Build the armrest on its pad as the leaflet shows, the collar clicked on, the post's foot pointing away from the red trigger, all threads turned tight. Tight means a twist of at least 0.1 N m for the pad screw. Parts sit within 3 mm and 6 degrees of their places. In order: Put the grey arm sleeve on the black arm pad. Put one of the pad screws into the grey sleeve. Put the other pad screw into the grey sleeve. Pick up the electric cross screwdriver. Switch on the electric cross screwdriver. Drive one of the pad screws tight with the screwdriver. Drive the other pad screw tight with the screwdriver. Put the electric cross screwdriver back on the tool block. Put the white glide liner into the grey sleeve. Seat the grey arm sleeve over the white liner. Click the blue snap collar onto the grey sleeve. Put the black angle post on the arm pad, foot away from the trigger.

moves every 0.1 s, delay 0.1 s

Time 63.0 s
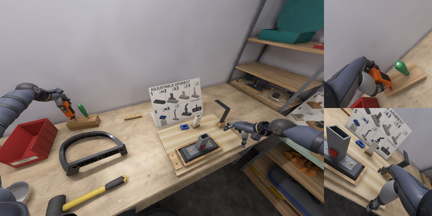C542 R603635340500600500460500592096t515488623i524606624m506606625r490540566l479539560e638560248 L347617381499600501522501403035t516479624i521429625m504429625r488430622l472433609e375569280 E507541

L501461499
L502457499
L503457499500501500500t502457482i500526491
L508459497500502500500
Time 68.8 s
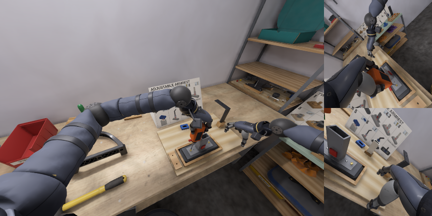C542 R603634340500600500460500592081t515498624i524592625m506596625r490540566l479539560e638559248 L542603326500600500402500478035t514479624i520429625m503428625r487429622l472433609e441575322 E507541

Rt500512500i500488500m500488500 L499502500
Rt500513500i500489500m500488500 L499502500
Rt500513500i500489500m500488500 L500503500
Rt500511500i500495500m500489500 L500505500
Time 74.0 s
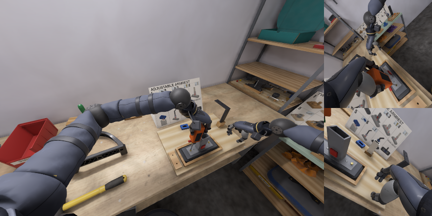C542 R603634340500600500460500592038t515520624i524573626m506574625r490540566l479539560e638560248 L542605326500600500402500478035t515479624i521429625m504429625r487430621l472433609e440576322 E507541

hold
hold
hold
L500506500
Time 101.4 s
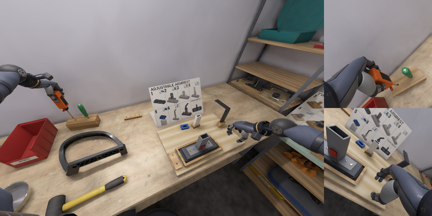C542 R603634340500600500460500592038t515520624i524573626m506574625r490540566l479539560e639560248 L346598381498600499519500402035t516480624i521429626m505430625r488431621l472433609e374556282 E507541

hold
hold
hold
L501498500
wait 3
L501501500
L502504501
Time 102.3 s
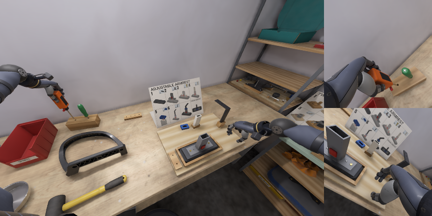C542 R603634340500600500460500592038t515520624i524573626m506574625r490540566l479539560e638560247 L346598381498600499519500402035t515480624i521429626m505430625r488431621l472433609e374556282 E507541

L502504501
L501503501
L501502501
hold
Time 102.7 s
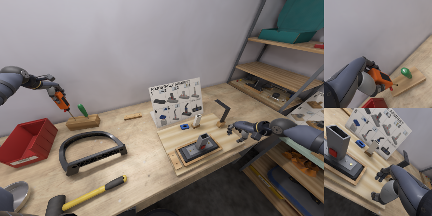C542 R603634340500600500460500592038t515520624i524573626m506574625r490540566l479539560e638560247 L347600382498600499519500402035t515480624i521429626m505430625r488431621l472433609e375557282 E507541

hold
hold
L500499499
L500500499
L500502499
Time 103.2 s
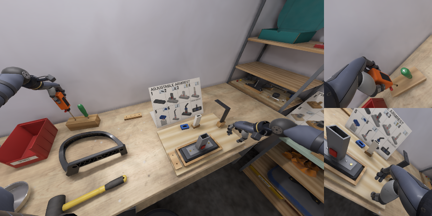C542 R603634340500600500460500592038t515520624i524573626m506574625r490540566l479539560e638560247 L347601382498600499519500402035t515480624i521429626m505430625r488431621l472433609e375557282 E507541

L500503499
L500506499e499499500
L501509500e499499500
L501514500
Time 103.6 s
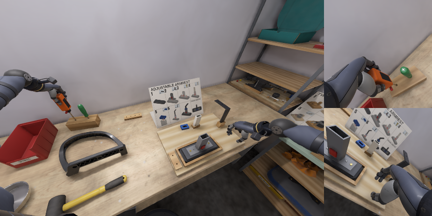C542 R603635340500600500460500592038t515520624i524573626m506574625r490540566l479539560e638560248 L347605382498600499519500402035t515480624i521429626m505430625r488431621l472433609e375558282 E507541

L500519499
L500521499
L500520499
L501515500
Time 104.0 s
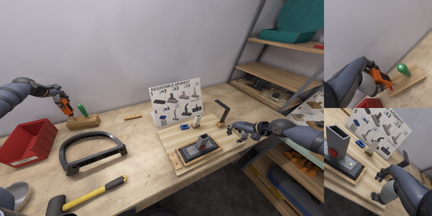C542 R603635340500600500460500592038t515520624i524573626m506574625r490540566l479539560e638560248 L347613382498600499519500402035t515480624i521429626m505430625r488431621l472433609e375560282 E507541

L501510500
L501505499
hold
hold
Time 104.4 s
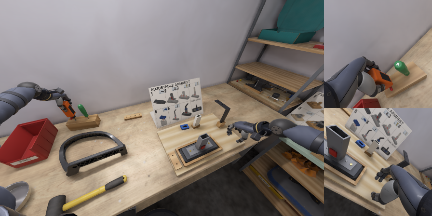C542 R603635340500600500460500592038t515520624i524573626m506574625r490540566l479539560e638560248 L347618382498600499519500402035t515480624i521429626m505430625r488431622l472433609e375562282 E507541

R495498505 L500499500t500466489i500520494m500509497r501505499
R488495511 Lt500488498i500507499m500503499r500502500
R478491521 Lt500501500i500499500m500499500r500499500l500499500
R471488529 Lt500502500i499498500m500498500r500498500l500497500
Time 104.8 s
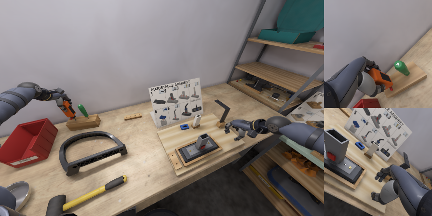C542 R599633344500600500460500592038t515520624i524573626m506574625r490540566l479539560e638560251 L347618382498600499519500402037t515482625i521429626m505429625r488430622l472433609e375562283 E507541

R472488527 Lt500502500i500497500m500497500r500496500l500496500
R477490522 L500498499t500503499i500496500m500496500r500496500l500495500
R480491519e490495523 L500493498t500510499i500489500m500489500r500489500l500486500
R481491518e490495522 L500486499t500511500i500487500m500487500r500487500l500482500
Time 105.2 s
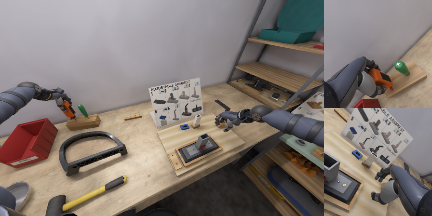C542 R587629355500600500460500592038t515520624i524573626m506574625r490540566l479539560e633559263 L347617382498600499519500402045t515485624i521425626m505425625r488425622l472428609e375562282 E507541

R481492519500501501500e490496521 L500479500t500507500i500491500m499491500
R480492519e488496521 L501475500t500502500e499495500
R480492519 L502475499t500499500e498493497
R479492520 L506478497e496492494
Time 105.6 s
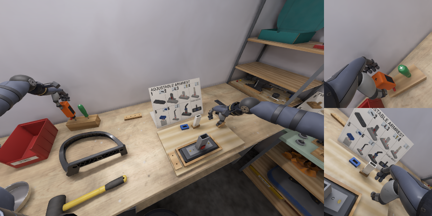C542 R578625363500600499461500592038t515520624i524573626m506574625r490540566l479539560e628557273 L347608382498600500519500402065t515494624i521414626m504414625r487414622l472411609e374559282 E507541

R473489526 L518481491e493492486
R468488531 L531484486
R470492528 L540485482
R477499521 L545486480500500499500
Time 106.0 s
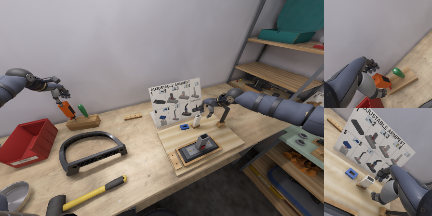C542 R566621375499600499461500592038t515520624i524573626m506574625r490540566l479539560e618555285 L357600377497600500520500402064t515493624i521414626m504414625r487413622l472411609e371557276 E507541

R488505512 L548487479
R497507504 L550486478
R501506500 L551486478
L551486478
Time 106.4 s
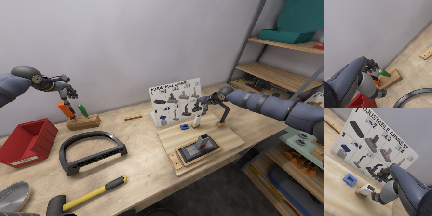C542 R561623379500600499461500592038t515520624i524573626m506574625r490540566l479539560e612557291 L378594368497600500520501402064t515493624i521414626m504414625r487413622l472411609e368556267 E507541

L550487478
L549488478
L550488479499500498500
L551487479
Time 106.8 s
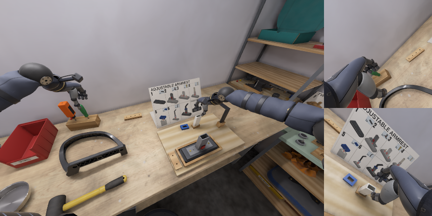C542 R561623379500600500461500592038t515520624i524573626m506574625r490540566l479539560e612557291 L403587358498600500520501402064t515493624i521414626m504414625r487413622l472411609e367556265 E507541

L551487478e505494512
L551487478e507490517
L550487479e508491521
L549487479
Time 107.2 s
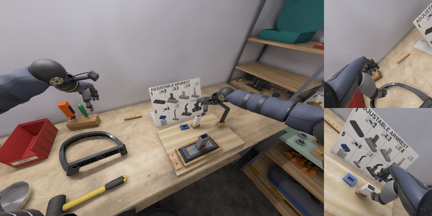C542 R561623379500600500461500592038t515520624i524573626m506574625r490540566l479539560e612557291 L425582348499600500520501402064t515493624i521414626m504414625r487413622l472411609e370552273 E507541

L549487479
L548487479
L542489482500501499500
L534491485
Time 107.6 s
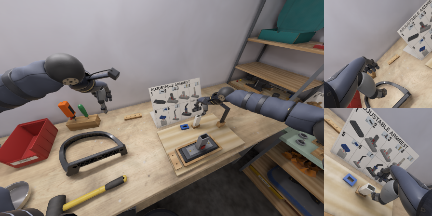C542 R561623379500600500461500592038t515520624i524573626m506574625r490540566l479539560e612557291 L443577340499600500520500402064t515493624i521414626m504414625r487413622l472411609e375549282 E507541

L523494490
L513497494
L505499498
L501499499
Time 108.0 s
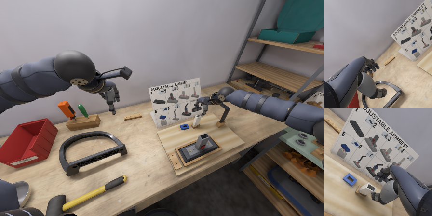C542 R561623379500600500461500592038t515520624i524573626m506574625r490540566l479539560e612557291 L452574337500600500519500402064t515493624i521414626m504414625r487413622l472411609e381546291 E507541

hold
L500500500
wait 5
L500501500
hold
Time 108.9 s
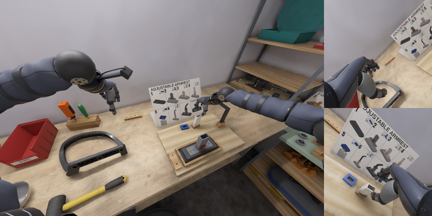C542 R561623379500600500461500592038t515520624i524573626m506574625r490540566l479539560e612557291 L452574337500600500519500402064t515493624i521414626m504414625r487413622l472411609e381546291 E507541

hold
hold
R500505499
R500511499
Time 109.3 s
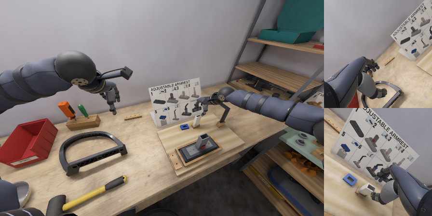C542 R561624379500600500461500592038t515520624i524573626m506574625r490540566l479539560e612558291 L452575337500600500519500402064t515493624i521414626m504414625r487413622l472411609e381546291 E507541

R500517500
R500520501501499499500
R500517500
R500512500500500500500
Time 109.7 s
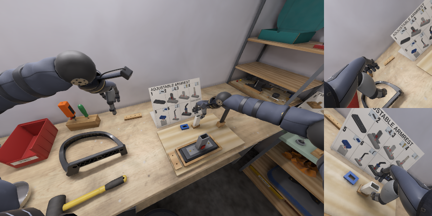C542 R561631379501600500460500592038t515520624i524573626m506574625r490540566l479539560e611561291 L452575337500600500519500402064t515493624i521414626m504414625r487413622l472411609e381546291 E507541

R500506499
R500502499
hold
R500500500
hold
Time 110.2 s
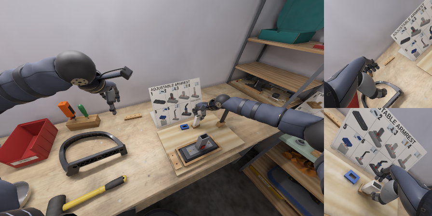C542 R561633379500600500460500592038t515520624i524573626m506574625r490540566l479539560e611562291 L452575337500600500519500402064t515493624i521414626m504414625r487413622l472411609e381546291 E507541

hold
Rt500505500i500494500m500495500
hold
Rt500505500i500494500m500495500
Rt500504500i500494500m500495500
Rt500504500i500494500m500495500
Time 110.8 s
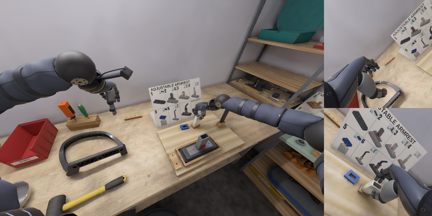C542 R561633379500600500460500592028t515525624i524567626m506569625r490540566l479539560e611562291 L452575337500600500519500402064t515493624i521414626m504414625r487413622l472411609e381546291 E507541

Rt500504500i500494500m500495500
Rt500504500i500494500m500495500
Rt500502500i500498500m500495500
Rt500499500m500495500
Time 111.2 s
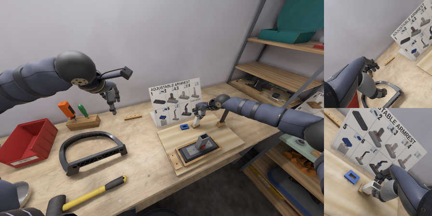C542 R561633379500600500460500592018t515529625i524561626m506562625r490540566l479539560e611562291 L452575337500600500519500402064t515493624i521414626m504414625r487413622l472411609e381546291 E507541

Rt500504499i499496499m500499499
Rt500510497i499494498m500498498r500500498l500500498
Rt501516496i499492498m500496498r500500497l501500497
Rt502517495i499491497m500494497r500500497
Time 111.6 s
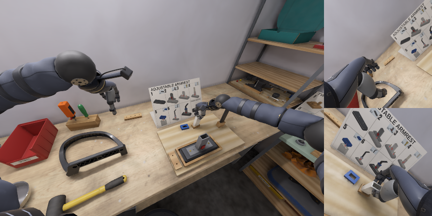C542 R561633379500600500460500592016t515529624i524559626m506561625r490540565l478539559e611562291 L452575337500600500519500402064t515493624i521414626m504414625r487413622l472411609e381546291 E507541

Ri498491497r500500497l501501497
R500496500t502515496r500500497e500494500
R500490500r500500497l500500498
R500479499m499494498r500500497l500500498
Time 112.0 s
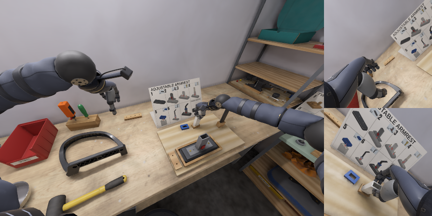C542 R562633379500600500461500592015t515530624i524559626m507560625r490540562l479540556e611561291 L452575337500600500519500402064t515493624i521414626m504414625r487413622l472411609e381546291 E507541

R500469498
R499461494r500501497l500501498
R498460487
R498461478e513478486
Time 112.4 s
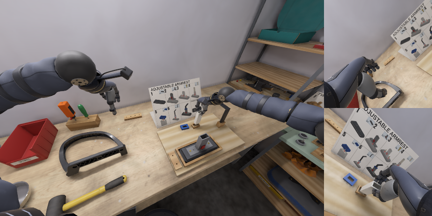C542 R561618377500600500461500592015t515530624i524560626m506560625r490540558l479541553e615554288 L452575337500600500519500402064t515493624i521414626m504414625r487413622l472411609e381546291 E507541

R496464469r499501499l500501498e516477481
R495469461
R495473456
R495476453r500502499
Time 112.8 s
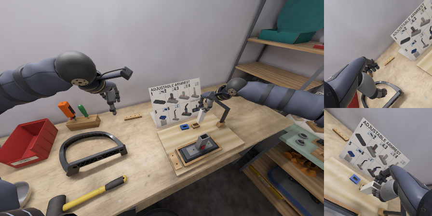C542 R560605365500600501461499592015t515530624i524560626m506560625r490541557l478542551e620547281 L452575337500600500519500402064t515493624i521414626m504414625r487413622l472411609e381546291 E507541

R494477452499501500500e517489472
R494479454e514489474 Le499496498
R494482457e512493477
R495489466e509496482
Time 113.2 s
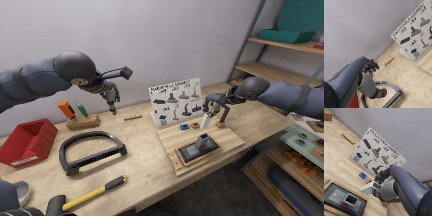C542 R558594345500600501462499592015t515530624i524560626m506560625r490543556l478542551e628542269 L452575337500600500519500402064t515493624i521414626m504414625r487413622l472411609e381545290 E507541

R497498477
R498506488
R499509496
R500508499
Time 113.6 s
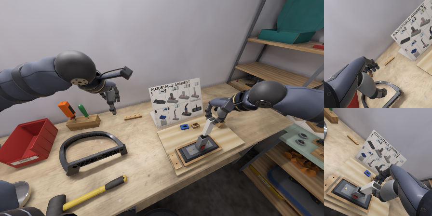C542 R556592334500600500462500592015t515530624i524560626m506560625r490543556l478542551e631542264 L452575337500600500519500402064t515493624i521414626m504414625r487413622l472411609e381545290 E507541

hold
R500501500
hold
hold
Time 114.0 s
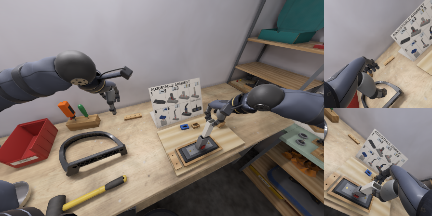C542 R556595334500600500461500592015t515530624i524560626m506560625r490543556l478542551e631543264 L452575337500600500519500402064t515493624i521414626m504414625r487413622l472411609e381545290 E507541

hold
R499503500500501500500
R498506500500502500500
hold
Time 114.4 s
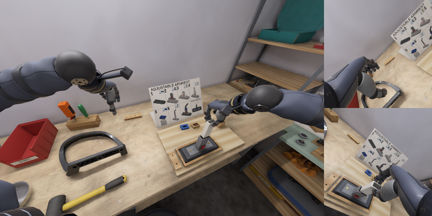C542 R556596334500600500462500593015t515530624i524560626m506560625r490543556l478542551e631543264 L452575337500600500519500402064t515493624i521414626m504414625r487413622l472411609e381545290 E507541

R499501500500501500500
R500500500
hold
hold
hold
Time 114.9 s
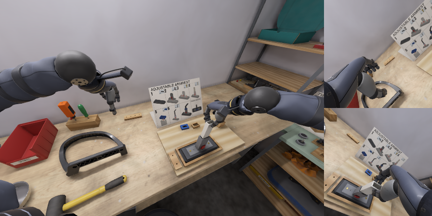C542 R556596334500600500464500593015t515530624i524560626m506560625r490543556l478542551e631543265 L452575337500600500519500402064t515493624i521414626m504414625r487413622l472411609e381545290 E507541

R500501500
R500502500
R500503500
R500503499
R500503499
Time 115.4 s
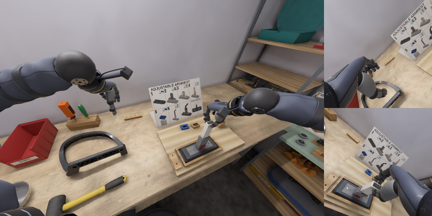C542 R556598334500600500463500593015t515530624i524560626m506560625r490543556l478542551e631544265 L452575337500600500519500402064t515493624i521414626m504414625r487413622l472411609e381545290 E507541

hold
R500501500
hold
hold
hold
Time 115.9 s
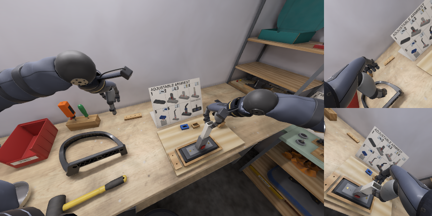C542 R556598334500600500464500593015t515530624i524560626m506560625r490543556l478542551e631544265 L452575337500600500519500402064t515493624i521414626m504414625r487413622l472411609e381545290 E507541

R500504500
R500509500
R500514500
R500517500500500501500
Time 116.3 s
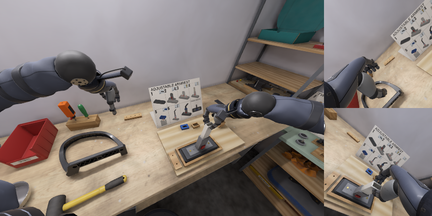C542 R556602334500600500464500593015t515530624i524560626m506560625r490543556l478542551e631546265 L452575337500600500519500402064t515493624i521414626m504414625r487413622l472411609e381545290 E507541

R500521500
R501523500500500500500
R500524500e500507503
R500524500e500506503
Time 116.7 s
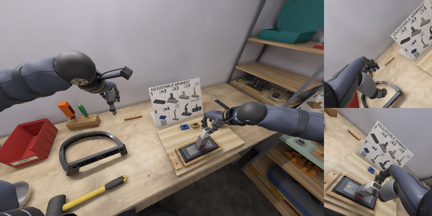C542 R556611334500600499464500593015t515530624i524560626m506560625r490543556l478542551e631549266 L452575337500600500519500402064t515493624i521414626m504414625r487413622l472411609e381545290 E507541

R500521500
R500518500
R500513500
R500508500
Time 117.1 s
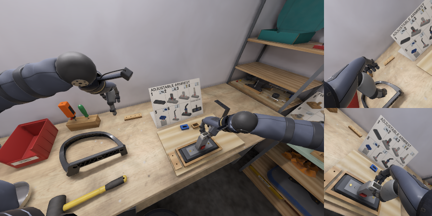C542 R556621334500600500464500593015t515530624i524560626m506560625r490543556l478542551e631553267 L452575337500600500519500402064t515493624i521414626m504414625r487413622l472411609e381545290 E507541

hold
R500501500
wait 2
Rt501508498i499495498m500497499
Rt500501500i500500501m500499500
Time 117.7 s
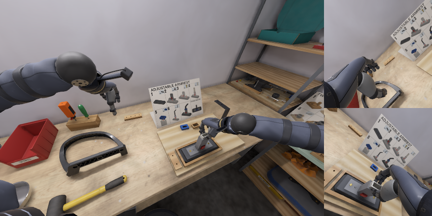C542 R556621334500600500464500593015t515529624i524559626m506560625r490543556l478542551e631554268 L452575337500600500519500402064t515493624i521414626m504414625r487413622l472411609e381545290 E507541

Rt500499500i500502500m500502500
Rt500498500i500503500m500503500
Rt500497500i500504500m500504500
Rt500493500i500511500m500509501r500499502l500499501
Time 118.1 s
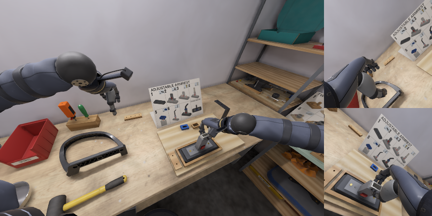C542 R556622334500600500464500593020t515527625i524562626m506562624r490543556l478542551e631554268 L452575337500600500519500402064t515493624i521414626m504414625r487413622l472411609e381545290 E507541

Rt500494500m500512501r500500504l501497503
Rt500497499m500508500r500499503l501498505
Rm500502500r500498506
Rt500501500i500500499r500498505l500500502
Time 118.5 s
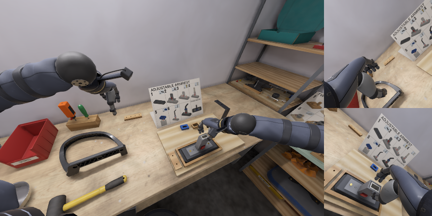C542 R556622334500600500464500593036t515521624i524572626m506573625r490542560l479539555e630554268 L452575337500600500519500402064t515493624i521414626m504414625r487413622l472411609e381545290 E507541

Rr500499505l500500502
Rr500500502
Rr500500502l500500502
hold
R500496499l500500502
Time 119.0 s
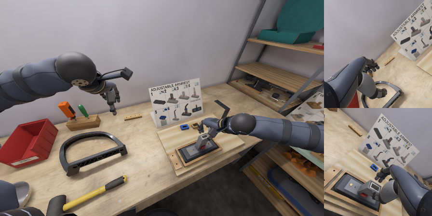C542 R556622334500600500464500593034t515522624i524571625m506572625r490540565l478539557e630554268 L452575337500600500519500402064t515493624i521414626m504414625r487413622l472411609e381545290 E507541

R500489499
R499482501l501500501
R498479504
R496487513500501500500
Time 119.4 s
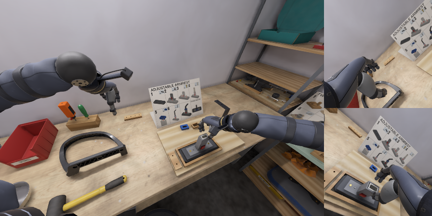C542 R556617334500600500463500593034t515522624i524572625m506572625r490540566l478539559e631552267 L452575337500600500519500402064t515493624i521414626m504414625r487413622l472411609e381545290 E507541

R492502526500502500500e488496521 L499500500
R489513531499502500500
R490516527500502500500
R492517522500502500500
